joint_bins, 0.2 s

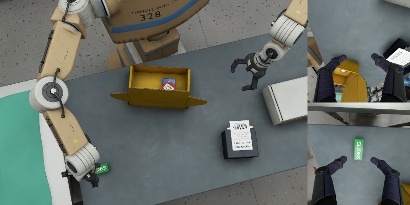R joints 105 41 -130 59 -68 24 -58, 460 -478 88, 0 0 -100, -98 22 0, 60, tips 0 -38 146, 0 38 146. L joints 105 33 -103 101 -66 16 -17, 404 162 146, -1 -29 -96, 100 2 -1, 64, tips 0 41 146, 0 -40 147. Torso joints 514. Base. Camera 592 -295 1280, -21 11 -97, 44 90 0

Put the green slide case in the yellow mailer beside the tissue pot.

123 131 129 129 132 125 130 122 128 128 128 128 128 128 128 128 128 128 128 128 128 129 128 128 128 128 128 128 128 128 128 128
